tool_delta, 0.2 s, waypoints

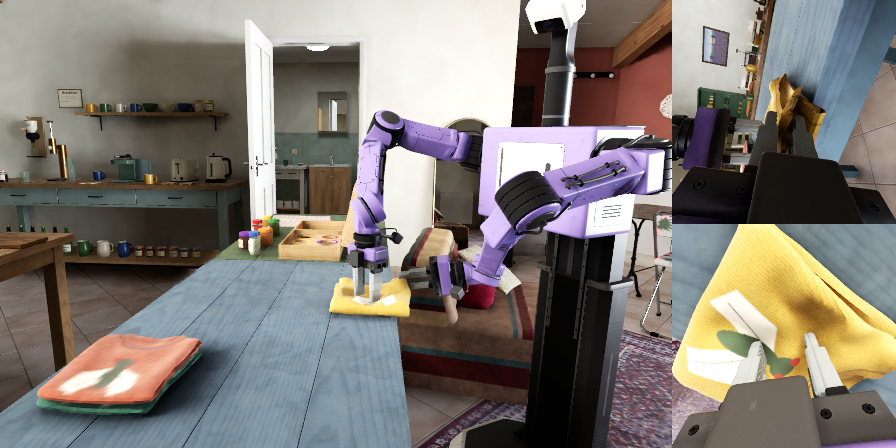R 78 373 1050, 1 100 0, -65 0 76, 45. L 180 361 1122, -95 20 22, 21 98 2, 17. Base. Camera 1197, 0 19 98, 100 0 0

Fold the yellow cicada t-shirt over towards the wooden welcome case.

R500499499500500500499 L501503483 B500500500
